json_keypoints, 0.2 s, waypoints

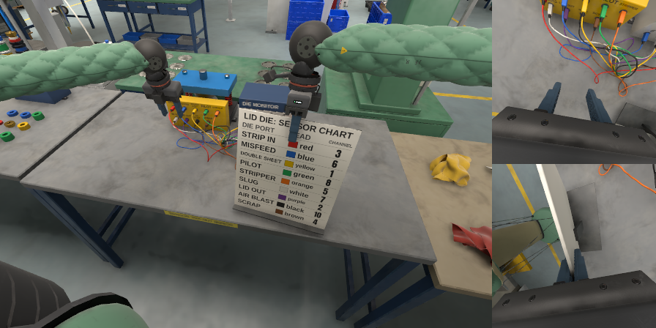R 624 75 300, -20 -1 -98, 98 1 -20, 4. L 713 507 222, 19 3 -98, 14 -99 0, 49. Base. Head 19 45. Camera 142 33 669, 67 24 -71, 33 -94 0
{"right": {"points": [647.4, 75.9, 417.9, 611.9, 74.8, 302.7, 635.3, 75.1, 297.9]}, "left": {"points": [690.7, 504.1, 339.9, 718.1, 473.5, 222.1, 708.9, 541.4, 222.2]}, "base": [0.0, 0.0, 0.000], "head": [0.340, 0.777]}

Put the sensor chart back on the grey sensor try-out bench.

{"right": {"points": [654.0, 75.7, 419.9, 620.1, 75.0, 304.3, 639.7, 75.2, 300.3]}, "left": {"points": [691.3, 504.4, 340.7, 718.7, 473.8, 222.8, 709.4, 541.7, 222.9]}}
